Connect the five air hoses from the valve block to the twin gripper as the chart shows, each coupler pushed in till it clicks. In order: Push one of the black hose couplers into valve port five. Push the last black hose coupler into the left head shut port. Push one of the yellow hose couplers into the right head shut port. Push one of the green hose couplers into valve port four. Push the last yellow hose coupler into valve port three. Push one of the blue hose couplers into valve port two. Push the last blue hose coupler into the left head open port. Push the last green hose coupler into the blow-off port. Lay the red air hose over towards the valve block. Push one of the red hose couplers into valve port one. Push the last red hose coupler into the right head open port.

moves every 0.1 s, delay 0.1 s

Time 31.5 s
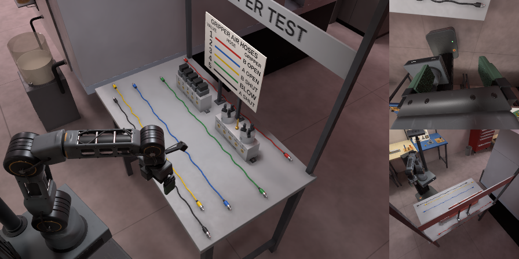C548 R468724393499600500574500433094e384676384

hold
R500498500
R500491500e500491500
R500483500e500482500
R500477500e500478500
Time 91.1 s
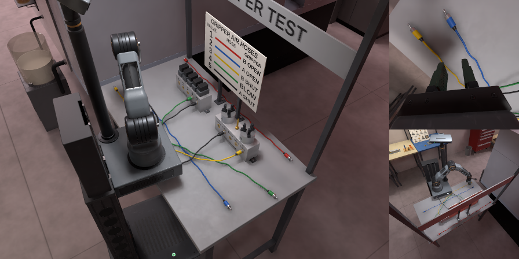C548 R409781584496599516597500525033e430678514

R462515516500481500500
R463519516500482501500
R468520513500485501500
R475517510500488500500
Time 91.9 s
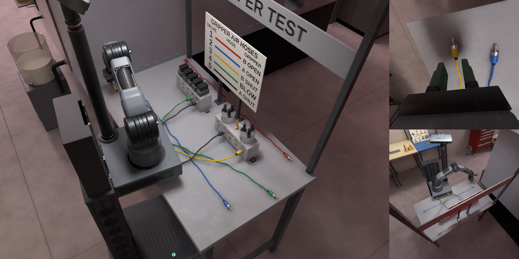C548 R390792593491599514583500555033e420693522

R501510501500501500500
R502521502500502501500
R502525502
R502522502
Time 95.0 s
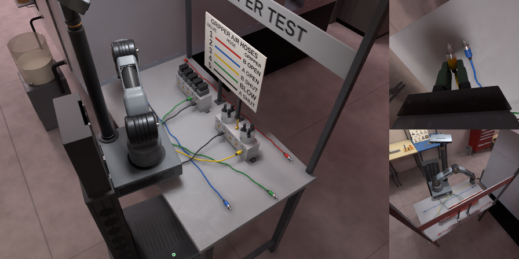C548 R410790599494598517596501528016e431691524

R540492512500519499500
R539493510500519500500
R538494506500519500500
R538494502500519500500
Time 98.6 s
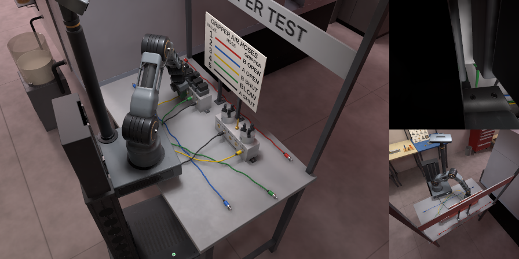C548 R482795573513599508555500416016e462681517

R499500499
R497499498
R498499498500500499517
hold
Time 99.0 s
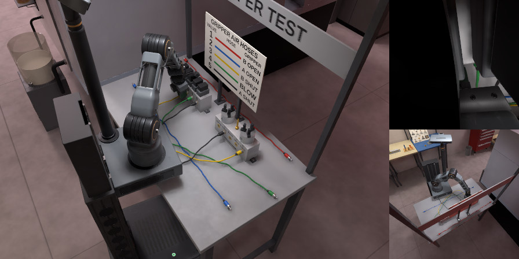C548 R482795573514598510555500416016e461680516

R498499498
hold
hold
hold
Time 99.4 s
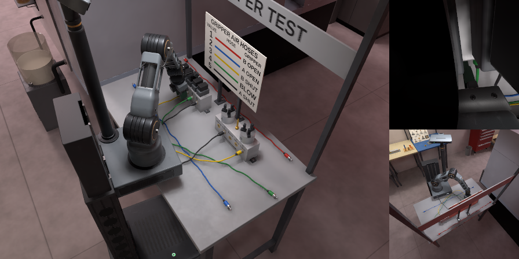C548 R481795573515598510555500416033e460680516

hold
hold
R494490495
R486478491
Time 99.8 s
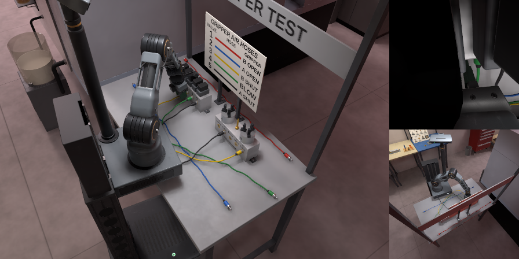C548 R481794572515598509555500416033e460678515

R477468488501498500500
R471466489500495501500
R468473498500489501500
R468484507500484500500
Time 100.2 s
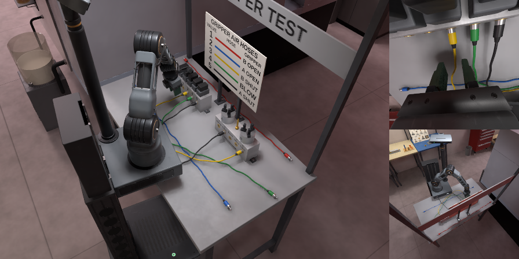C548 R470781568514598511560501420033e453669506

R471494512499482500500
R474498514499482500500
R475500515500482500500
R475501516501482500500
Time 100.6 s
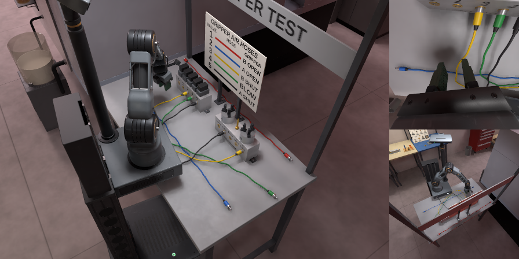C548 R458778573511598514579500439033e448669507

R475501515500482500500
R476501515500481500500
R476501515500481501500
R476501515500482501500
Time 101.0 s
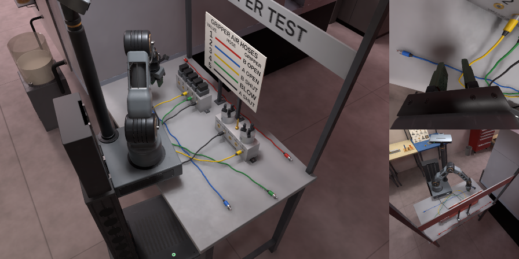C548 R445779581506598516594500467033e444672510

R475501515500482500500
R475502515500482500500
R475504515500482500500
R475505515501482500500
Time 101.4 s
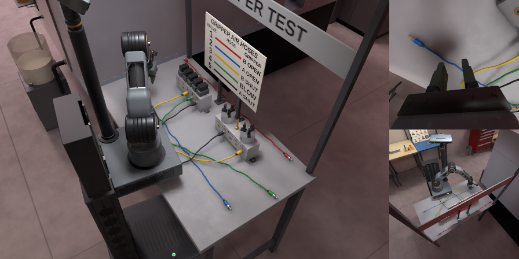C548 R436779587502599517600500490033e440677514

R475507515501481501500
R474510515500481501500
R474515515500482500500
R474518515500483500500
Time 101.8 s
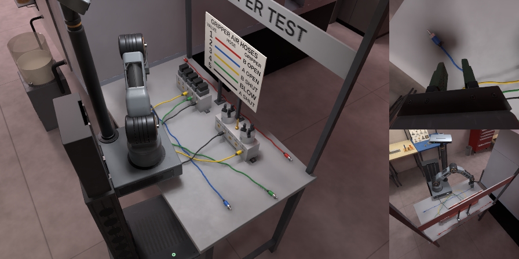C548 R424783594496599517598501519033e436684520

R478519513500485500500
R483517510501488500500
R491510505501494500500
R497503502
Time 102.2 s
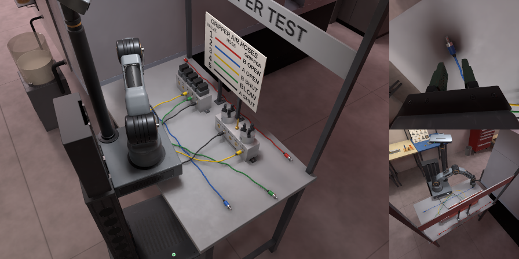C548 R416791599493599516592500539033e432691524

R500500500
hold
R501501500500499500500
R501507501500495500500
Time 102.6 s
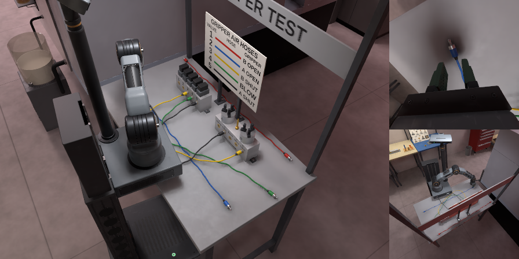C548 R415792599493598516592500539033e432692525

R501515501500491500500
R502519501500489500500
R502518501500490500500
R501515500500494500500
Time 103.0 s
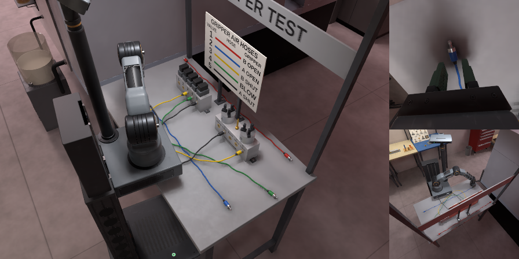C548 R416799599491598515585500552033e433696527

R500513500
R500511500
R500509500
R500507500
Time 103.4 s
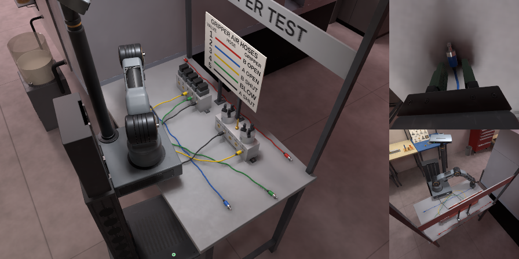C548 R416804600491599514584500554033e432700529

R500505500
hold
hold
R500501500500500500468
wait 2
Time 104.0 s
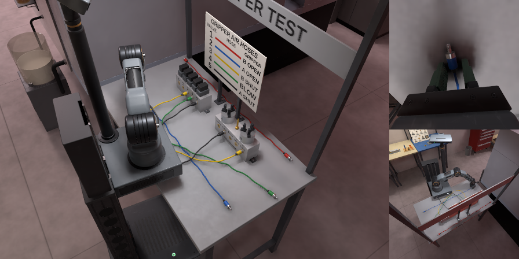C548 R416805599491599514584500554033e432701529

hold
hold
hold
R499501499
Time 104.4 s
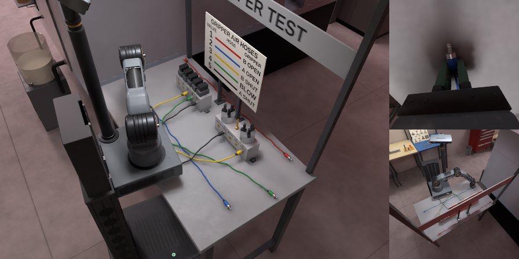C548 R416805600491598515584500554016e432701529

hold
hold
hold
R504488500
R508475501500502501500
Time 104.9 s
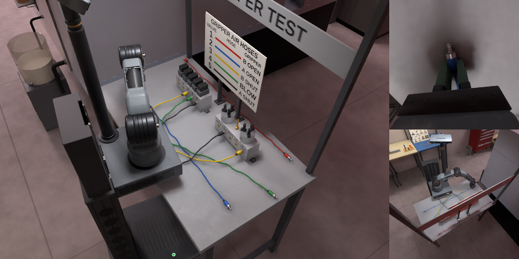C548 R416804599491599514584500554016e433699529

R515468503500509501500
R521471504500515500500
R523478506500518500500
R521485506499518500500
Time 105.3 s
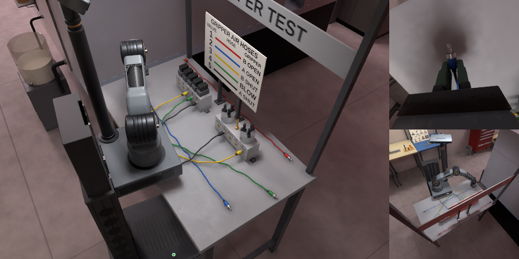C548 R424791601493598516593501537016e437692526

R520490505499518500500
R519492505500519500500
R520493504500519499500
R520493502500519499500
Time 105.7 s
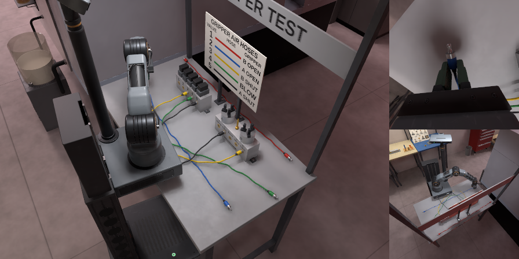C548 R433788603498599517600500509016e440691525

R520494499500518500500
R520495496500518500500
R521496493500519500500
R521497490500519500500
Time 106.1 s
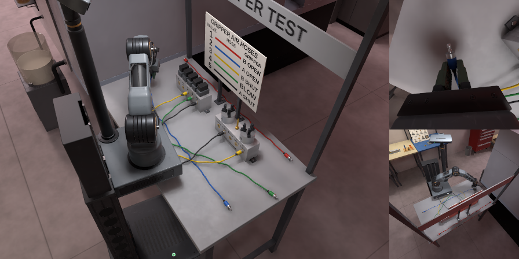C548 R443785601504599517597500476016e443688524

R521497488500518500500
R521498486500518500500
R521498483500519500500
R522499480500519500500
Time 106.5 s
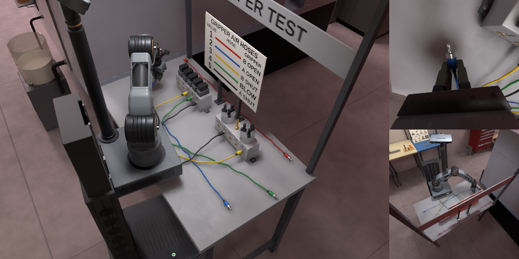C548 R453784595508598515587501450016e447684521

R522500478500518500500
R522500477499518500500
R522500476499519500500
R522502476500519500500
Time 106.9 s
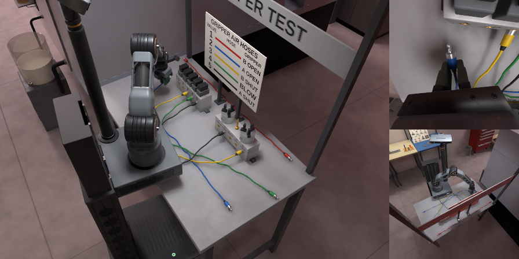C548 R461784586512599513571501430016e451679517

R522510478500517500500
R521518483499514499500
R514523491500509499500
R507523498500503500500
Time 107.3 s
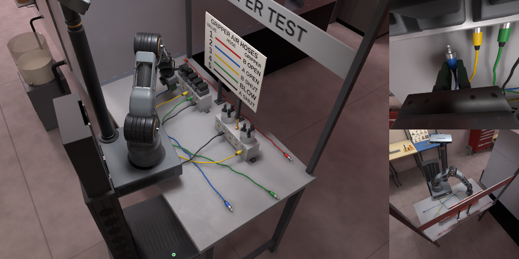C548 R470793579515598510555500416016e454680517

R502514501
hold
hold
hold
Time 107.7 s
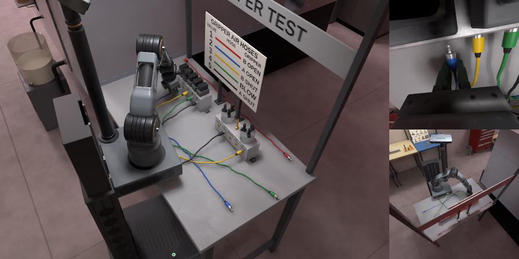C548 R470795579514598510555500417016e455682519

R500500500
R501500500
R504499502
R507498504
R508499505
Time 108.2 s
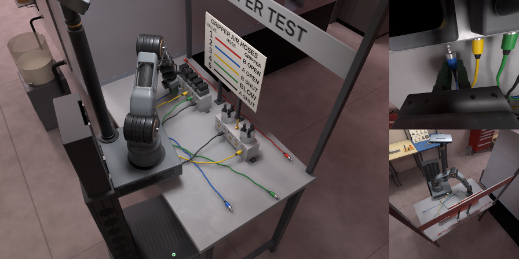C548 R472795580514598510555500417016e456682519

R508499505
R509499506
R511499507
R513499508
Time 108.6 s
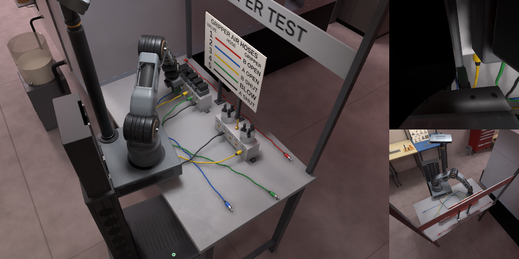C548 R474795582514599509555500417016e457684520

R514499509
R513500509
hold
R510499507502500498500
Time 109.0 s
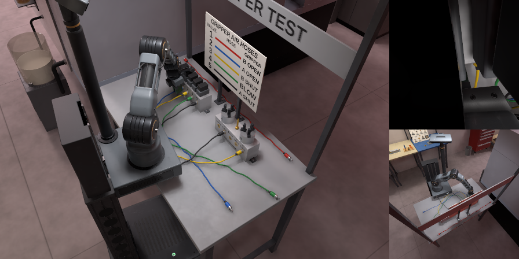C548 R476795583513599508555500417016e458685521

hold
hold
R504499502
R499500499
R498500498
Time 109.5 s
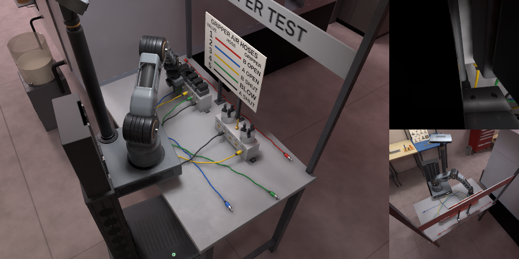C548 R476795583513599509555500417016e458684520

R499499498501501499517
R499499498
R499499498
R499499498499500499500
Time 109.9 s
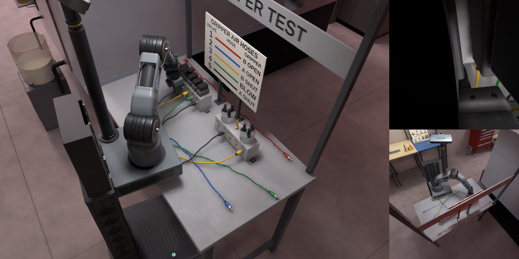C548 R476795582514599510555501416019e458684520

R499499500
R500500501500500500500
R500500500
hold
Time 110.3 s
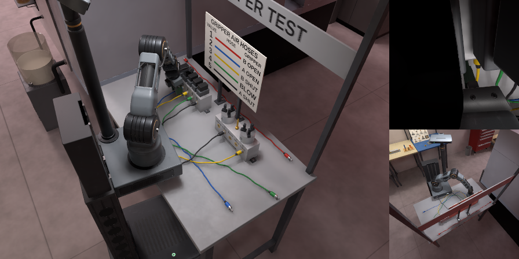C548 R475795582515598509555500417033e457684520

hold
R501500500
hold
R501498499
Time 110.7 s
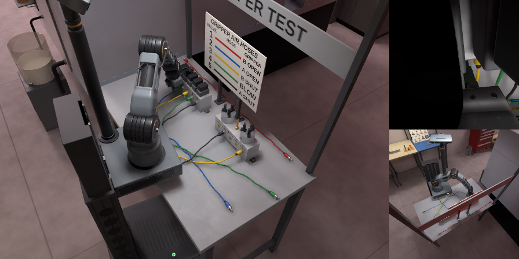C548 R475795582515598510555500417033e457684520

R496488496
R491476491500501500500
R488466483500502500500
R491463475500504500500
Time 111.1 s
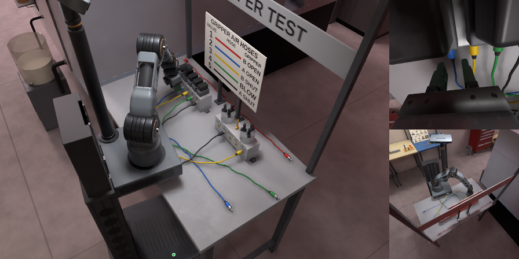C548 R472785578515598510554500416033e455676514

R505474465500508500500
R519488457500512501500
R527497455500514501500
R529500454499514500500
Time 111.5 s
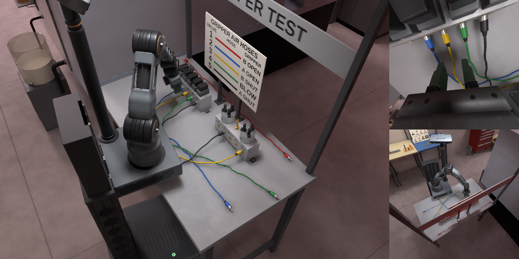C548 R479778559516598507538501407033e457666502

R528501454499514500500
R528501454500514500500
R528501453499514500500
R527500453499514499500
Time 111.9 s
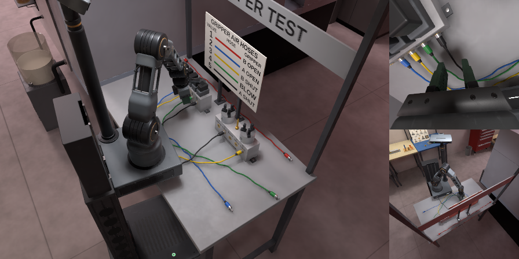C548 R491778538516599503517500402033e461662492

R527500454500514499500
R526500453500514500500
R525501452499514500500
R525501452499514500500
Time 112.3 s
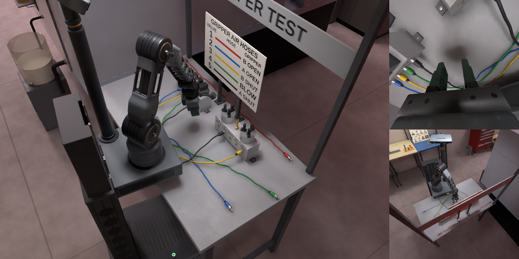C548 R501779520517599500499501400033e465659483

R525500452499514499500
R524500451499514499500
R523500451499514500500
R523501451500514500500
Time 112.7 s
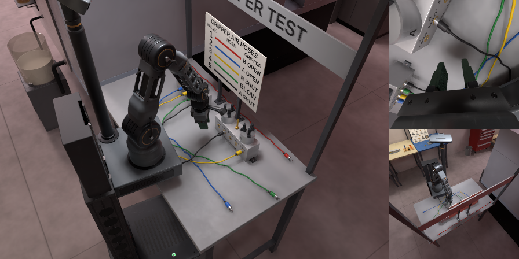C548 R511779499516599497478500403033e468657474

R523501451500514499500
R522500450499514499500
R520500449499514500500
R519500449499514500500
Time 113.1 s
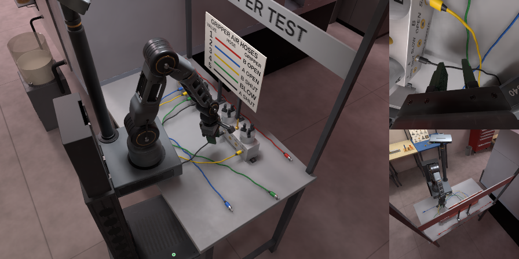C548 R520779477515599494458501409033e472657467

R518502448499514500500
R516504448499514500500
R513507448499513499500
R511509447499512499500
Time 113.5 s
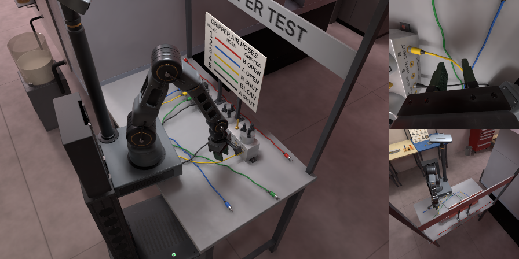C548 R527782452514599490438501422033e477659459

R510511447499512500500
R508514447499512500500
R506515448499511500500
R504515449499510500500
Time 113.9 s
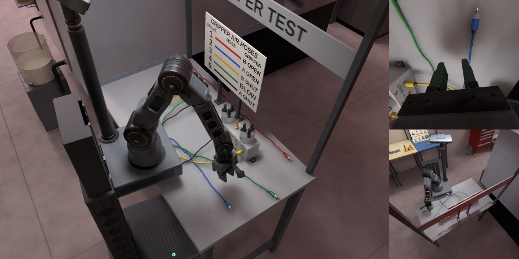C548 R530788430512599488425501434033e485663449

R503513457499509500500
R502511467499507500500
R501506482
R501502493
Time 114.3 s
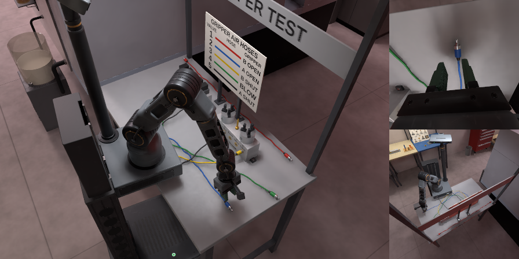C548 R530792418510599487420500440033e489667441

hold
hold
hold
hold
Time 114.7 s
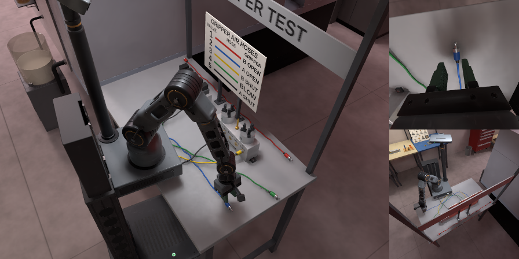C548 R531791418511598486420500440033e489667441

R500500501500501500500
hold
hold
R501499500
hold
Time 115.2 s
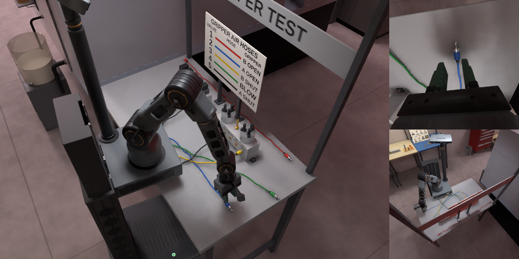C548 R531791418510598486420500440033e489667441

R500500500
R497507500500501500500
R494517501500504500500
R493523503500505500500
